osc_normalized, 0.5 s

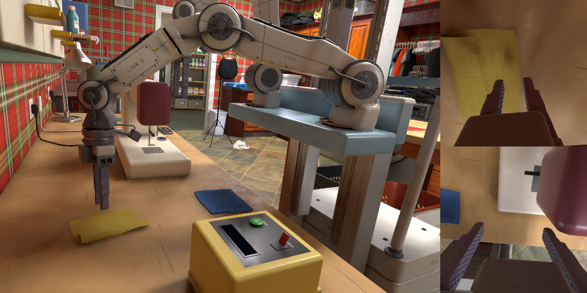R 560 -238 275, 0 0 -100, 0 -100 0, 80. L 813 14 37, -1 5 -100, 26 -96 -6, 26. Camera 841 669 344, -43 -87 -24, -90 42 8

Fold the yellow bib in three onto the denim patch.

[0.000, 0.000, 0.000, 0.000, 0.000, 0.000, -1.00, 0.003, -0.006, -0.049, -0.008, 0.008, -0.020, 0.36]
